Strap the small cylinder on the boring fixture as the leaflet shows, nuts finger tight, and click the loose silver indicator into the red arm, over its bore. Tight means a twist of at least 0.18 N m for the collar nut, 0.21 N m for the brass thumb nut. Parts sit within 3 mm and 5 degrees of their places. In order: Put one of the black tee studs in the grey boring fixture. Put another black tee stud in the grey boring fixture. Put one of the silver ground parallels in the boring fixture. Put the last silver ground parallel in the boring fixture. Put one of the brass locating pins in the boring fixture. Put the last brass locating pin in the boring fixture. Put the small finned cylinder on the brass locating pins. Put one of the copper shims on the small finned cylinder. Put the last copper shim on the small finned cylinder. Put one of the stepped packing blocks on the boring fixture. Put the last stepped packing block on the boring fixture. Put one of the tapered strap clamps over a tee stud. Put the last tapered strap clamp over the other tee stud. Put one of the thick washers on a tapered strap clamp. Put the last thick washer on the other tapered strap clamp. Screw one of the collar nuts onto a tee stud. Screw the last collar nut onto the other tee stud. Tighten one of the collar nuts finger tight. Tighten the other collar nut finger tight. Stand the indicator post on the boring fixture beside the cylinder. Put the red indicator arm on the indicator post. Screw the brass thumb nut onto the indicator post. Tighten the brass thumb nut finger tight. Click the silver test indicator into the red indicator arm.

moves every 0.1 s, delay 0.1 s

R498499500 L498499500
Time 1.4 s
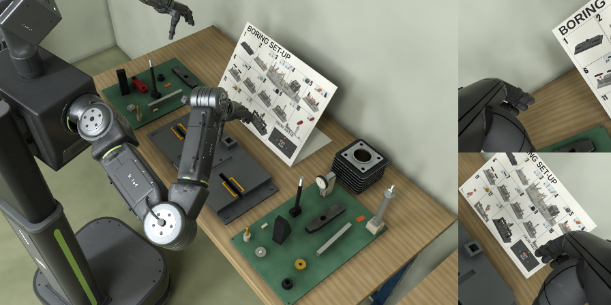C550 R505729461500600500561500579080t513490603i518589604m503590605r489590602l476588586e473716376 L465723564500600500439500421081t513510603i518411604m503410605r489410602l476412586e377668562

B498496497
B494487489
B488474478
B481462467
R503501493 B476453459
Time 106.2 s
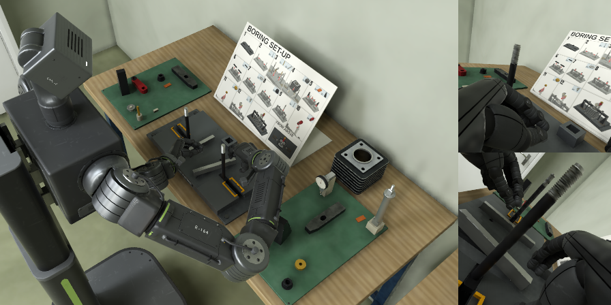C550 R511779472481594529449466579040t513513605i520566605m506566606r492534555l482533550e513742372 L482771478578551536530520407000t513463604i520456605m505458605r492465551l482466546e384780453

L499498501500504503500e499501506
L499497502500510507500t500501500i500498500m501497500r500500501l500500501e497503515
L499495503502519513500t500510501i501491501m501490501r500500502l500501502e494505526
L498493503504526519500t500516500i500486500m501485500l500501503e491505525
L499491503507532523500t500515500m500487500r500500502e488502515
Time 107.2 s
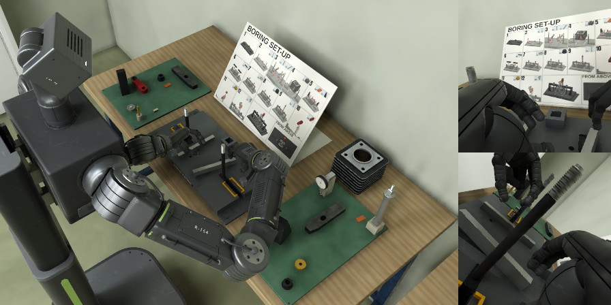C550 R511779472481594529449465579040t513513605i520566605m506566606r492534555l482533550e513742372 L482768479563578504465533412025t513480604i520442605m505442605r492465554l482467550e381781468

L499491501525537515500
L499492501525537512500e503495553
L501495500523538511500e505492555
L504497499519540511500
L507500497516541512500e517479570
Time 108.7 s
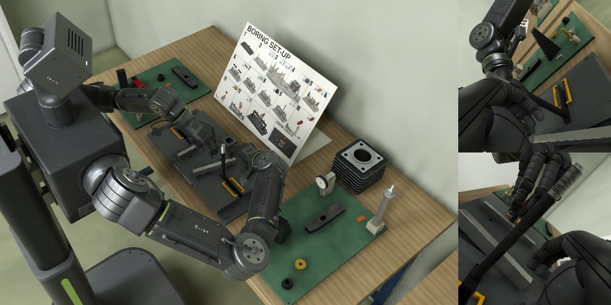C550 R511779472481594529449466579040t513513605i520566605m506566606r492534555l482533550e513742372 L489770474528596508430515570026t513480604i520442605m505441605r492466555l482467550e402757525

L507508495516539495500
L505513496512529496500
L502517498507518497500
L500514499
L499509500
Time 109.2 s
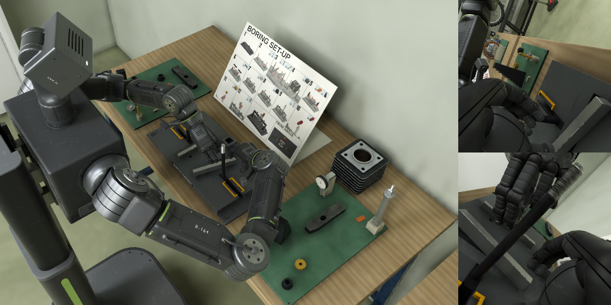C550 R511779472481594529449466579040t513513605i520566605m506566606r492534555l482533550e513742372 L491774473536593510460506591026t513480604i520442605m505441605r492466555l482467550e406752527

hold
L499501500
hold
hold
L499505499
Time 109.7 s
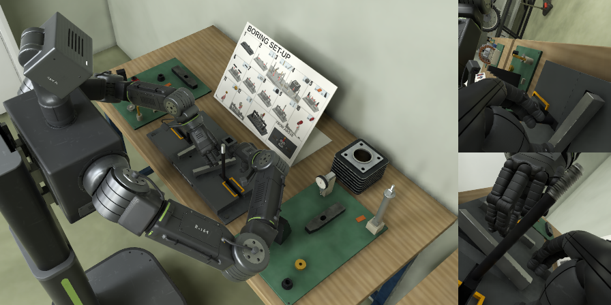C550 R511779472481594529449466579040t513513605i520566605m506566606r492534555l482533550e513742372 L491776473536593510461505592026t513480604i520442605m505441605r492466555l482467550e406753527

L499510499500501500500
L499516499
L499519499t500497500i500503500m500502500
L499518500t500495500i500505500m500504500
L499515499m500504500
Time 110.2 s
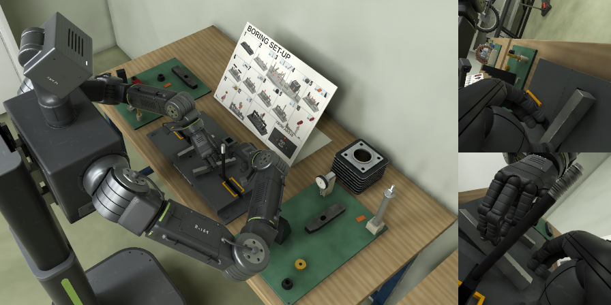C550 R511779472481594529449466579040t513513605i520566605m506566606r492534555l482533550e513742372 L491781473536593509462505592022t513478604i520444605m505443605r492466555l482467550e405754526

L499510500t500496500i500505500m500504500
Lt500496500i500505500m500505500
Lt500496500i500505500
Lt500496500i500505500m500505500
Lt499496500i500501500m500505500
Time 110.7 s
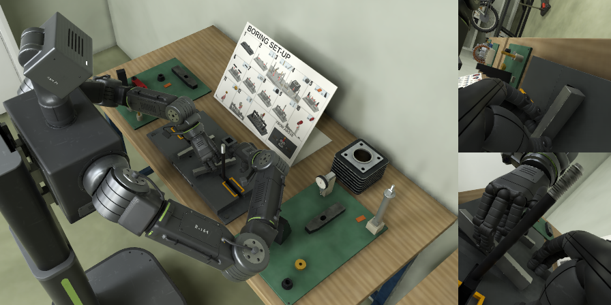C550 R511779472481594529449466579040t513513605i520566605m506566606r492534555l482533550e513742372 L491784473536593510462505592010t513472605i520450606m505450605r492466555l482467550e404755525

Lt500499500i500502500m500501500
Lt501491497i499505498m500503498r500500499
Lt502483493i498510496m499507496r500500498l501500498
Lt502477490i497512495m499510495r500500497
Lt502479491
L499497500499499500500t502479491i498512495m500510495r500500498l501500498
L499495500498497499500r500500498
L499494500495494498500r500500498l500500498
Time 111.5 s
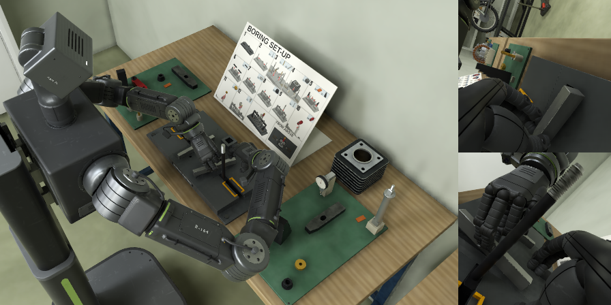C550 R511779472481594529449466579040t513513605i520566605m506566606r492534555l482533550e513742372 L491784473536593509462506592007t513470604i520451605m505451605r492466552l483467547e404755525

L499494500492491498500
L498496501489488497500t503479491r500500498l500500498
L498496501488487496500
L498496501488487496500
L498496501488487495500r500499498l500499499
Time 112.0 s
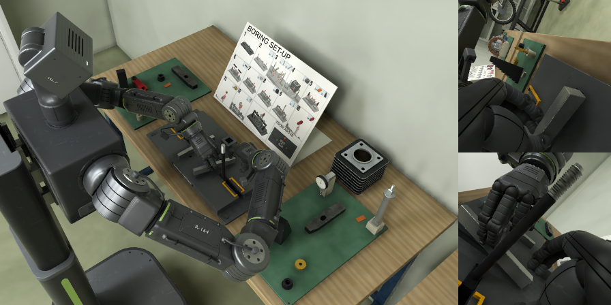C550 R511779472481594529449466579040t513513605i520566605m506566606r492534555l482533550e513742372 L491782473538592503450518585007t513470604i521452605m506451605r492467549l482467545e398758524

L498496501490489496500
L498497501492491496500
L498497500494494497500
hold
Lr499499499l500499499
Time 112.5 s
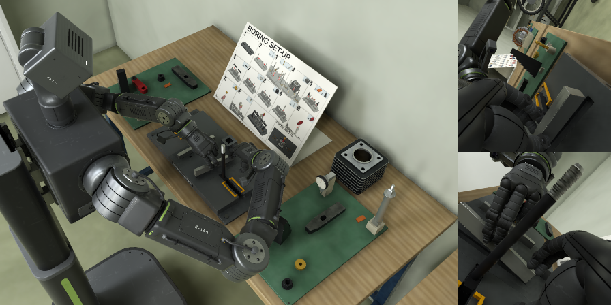C550 R511779472481594529449466579040t513513605i520566605m506566606r492534555l482533550e513742372 L491781473543590498441530575007t513470604i521452605m506451605r492466548l482466544e393761522

L499499500
hold
hold
hold
L499500499501498499500
L499501499502497498500
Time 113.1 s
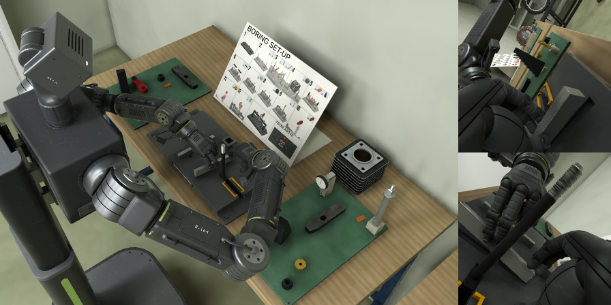C550 R511779472481594529449466579040t513513605i520566605m506566606r492534555l482533550e513742372 L491781473543590497441531574007t513470604i521452605m506451605r491465547l482465543e393762522

L499502498502496498500
L499502498502495498500
L499502499
L499502500t504479491r500499500
hold
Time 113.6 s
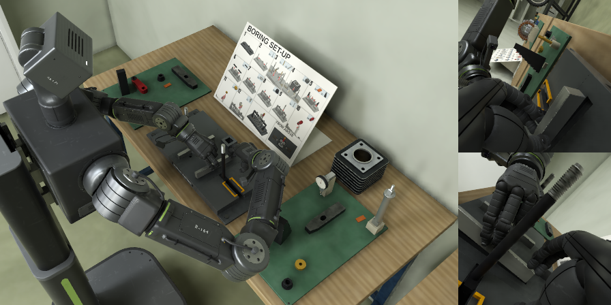C550 R511779472481594529449466579040t513513605i520566605m506566606r492534555l482533550e513742372 L491783473545589501437530572007t513470604i521452605m506451605r491465547l482465543e392764520

L500501501
L501500501501500499500
L501500502501500498500
L501500501502500497500
L499501500502500497500
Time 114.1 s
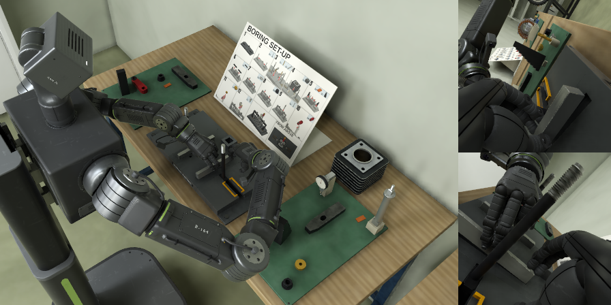C550 R511779472481594529449466579040t513513605i520566605m506566606r492534555l482533550e513742372 L492783473546589503438530572007t514471604i521452605m506451605r491464547l482465543e392764520

L498501500502500497500
L498501500502500498500
L498501501502500499500
L498501501503500500500
L498501500505500502500
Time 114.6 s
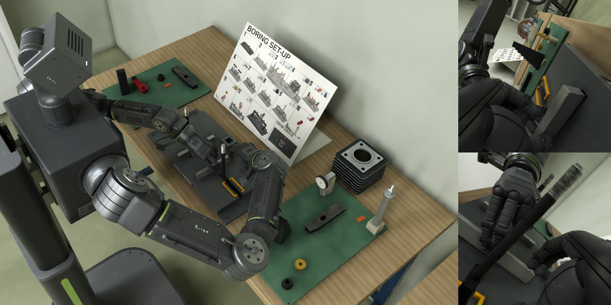C550 R511779472481594529449466579040t513513605i520566605m506566606r492534555l482533550e513742372 L491784474548587505439530573007t514471604i521452605m506451605r491464547l482465543e391764519

L499500500507500504500
L500500498509500506500
L500500498510500508500
L501501496511500508500
L500501496510500508500
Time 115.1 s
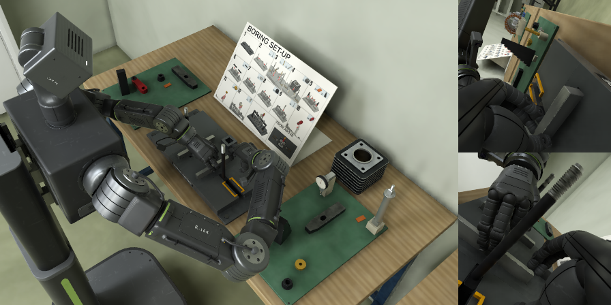C550 R511779472481594529449466579040t513513605i520566605m506566606r492534555l482533550e513742372 L492785473542590515437517576007t514470604i521452605m506451605r491464547l482465543e396764519

L500501497
L499500498504500503500
L499500499
hold
hold
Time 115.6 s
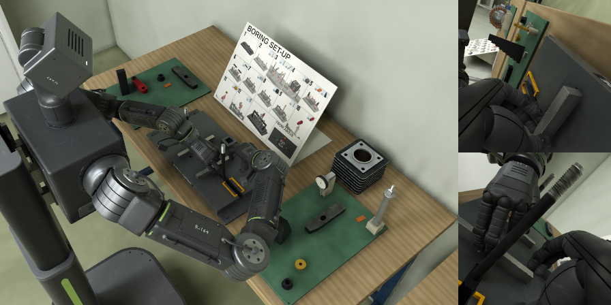C550 R511779472481594529449466579040t513513605i520566605m506566606r492534555l482533550e513742372 L492785473537591520436509577007t513470604i521452605m506451605r491464547l482465543e399764518

L499499500
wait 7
Li497511496
L499500500500499500500t502490497i498505499m499505498
L499501499t500501500i501500500m500500501
Li500499500m500499500
Lt500502500i500498500m500499500
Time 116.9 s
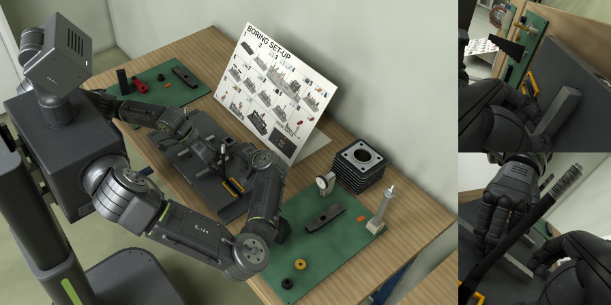C550 R511779472481594529449466579040t513513605i520566605m506566606r492534555l482533550e513742372 L492785473537591521436509576009t513472604i521451606m506450606r491464547l482465543e400764518

Lt500501500i500497500m500498499
Lt500503500i500496500m500497500
Lt500507500i500490500m500493500r500501503l500501501
L499499500t500506500i500489500l500502505
L499494500i499489500r500502504l500501503
L499486500i499495500m499499500r500501504
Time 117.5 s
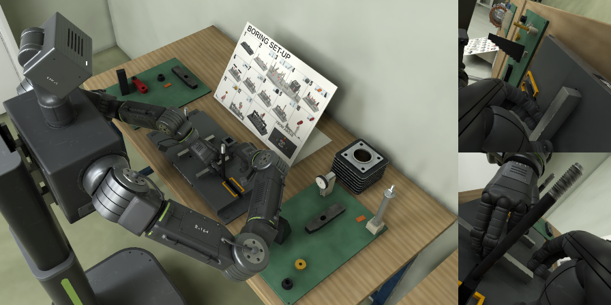C550 R511779472481594529449466579040t513513605i520566605m506566606r492534555l482533550e513742372 L492785473537591521436509576024t512478604i521441605m506443605r491465550l482467545e400764518

L499475500i500501500r500501504l501500501
L499467500i500504500r500500504
L499465500m500499500r500500502l500500501
R499499499t500503500i500497500m500497500 L499469500r500500501l500500501
R500497492499502499500t500506500i500495500m500494500 L499479500r500500501l500500501
